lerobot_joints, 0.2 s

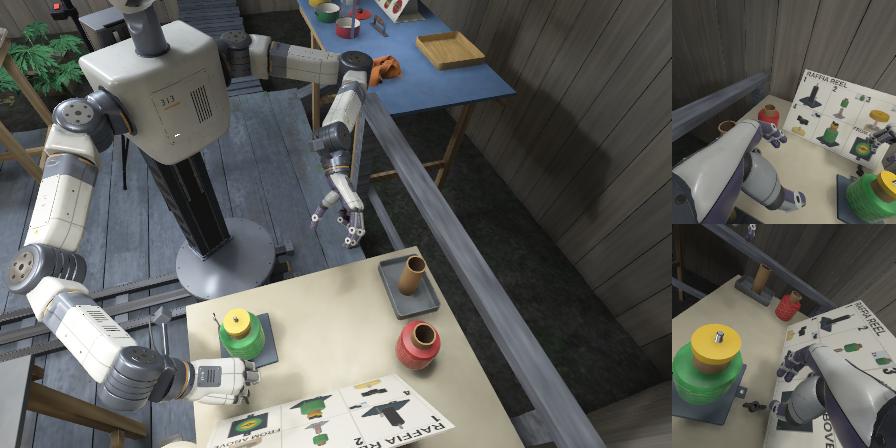R joints 66 47 -51 59 96 -72 -43, 675 -348 136, -1 10 -99, 68 73 7, 34, tips 15 22 125, 24 71 126, 6 71 126, -10 40 66, -22 39 60. L joints 84 38 -85 103 53 -45 101, 625 -1 229, 8 -72 -69, -99 -11 0, 76, tips 15 -1 124, 23 -92 125, 6 -92 125, -10 -40 66, -22 -39 59. Torso joints 664. Camera 925 -374 906, -37 48 -80, 76 65 4
{"right_j1.pos": 66.2, "right_j2.pos": 46.8, "right_j3.pos": -50.6, "right_j4.pos": 59.2, "right_j5.pos": 95.7, "right_j6.pos": -71.5, "right_j7.pos": -43.3, "right_grip.pos": 36, "right_thumb_x.pos": 14.6, "right_thumb_y.pos": 21.8, "right_thumb_z.pos": 124.8, "right_index_x.pos": 23.6, "right_index_y.pos": 71.0, "right_index_z.pos": 125.8, "right_middle_x.pos": 6.1, "right_middle_y.pos": 71.3, "right_middle_z.pos": 125.6, "right_ring_x.pos": -9.6, "right_ring_y.pos": 40.2, "right_ring_z.pos": 66.1, "right_little_x.pos": -21.6, "right_little_y.pos": 39.3, "right_little_z.pos": 59.8, "left_j1.pos": 84.4, "left_j2.pos": 37.8, "left_j3.pos": -84.6, "left_j4.pos": 102.8, "left_j5.pos": 53.1, "left_j6.pos": -44.8, "left_j7.pos": 100.8, "left_grip.pos": 80, "left_thumb_x.pos": 15.3, "left_thumb_y.pos": -0.9, "left_thumb_z.pos": 124.4, "left_index_x.pos": 23.4, "left_index_y.pos": -92.3, "left_index_z.pos": 125.4, "left_middle_x.pos": 6.2, "left_middle_y.pos": -92.4, "left_middle_z.pos": 125.4, "left_ring_x.pos": -9.9, "left_ring_y.pos": -40.3, "left_ring_z.pos": 66.2, "left_little_x.pos": -21.5, "left_little_y.pos": -38.8, "left_little_z.pos": 59.5, "t1.pos": 664.0}

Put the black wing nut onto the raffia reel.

{"right_j1.pos": 66.7, "right_j2.pos": 43.2, "right_j3.pos": -51.3, "right_j4.pos": 52.9, "right_j5.pos": 96.2, "right_j6.pos": -75.4, "right_j7.pos": -55.8, "right_grip.pos": 35, "right_thumb_x.pos": 14.5, "right_thumb_y.pos": 21.8, "right_thumb_z.pos": 124.8, "right_index_x.pos": 23.6, "right_index_y.pos": 70.9, "right_index_z.pos": 125.8, "right_middle_x.pos": 6.1, "right_middle_y.pos": 71.2, "right_middle_z.pos": 125.7, "right_ring_x.pos": -9.6, "right_ring_y.pos": 40.2, "right_ring_z.pos": 66.2, "right_little_x.pos": -21.4, "right_little_y.pos": 39.3, "right_little_z.pos": 59.9, "left_j1.pos": 84.4, "left_j2.pos": 37.8, "left_j3.pos": -84.6, "left_j4.pos": 102.7, "left_j5.pos": 53.2, "left_j6.pos": -44.8, "left_j7.pos": 100.8, "left_grip.pos": 80, "left_thumb_x.pos": 15.3, "left_thumb_y.pos": -0.9, "left_thumb_z.pos": 124.4, "left_index_x.pos": 23.2, "left_index_y.pos": -91.8, "left_index_z.pos": 125.3, "left_middle_x.pos": 6.2, "left_middle_y.pos": -92.6, "left_middle_z.pos": 125.5, "left_ring_x.pos": -9.9, "left_ring_y.pos": -40.0, "left_ring_z.pos": 65.5, "left_little_x.pos": -21.0, "left_little_y.pos": -38.8, "left_little_z.pos": 59.6, "t1.pos": 664.1}
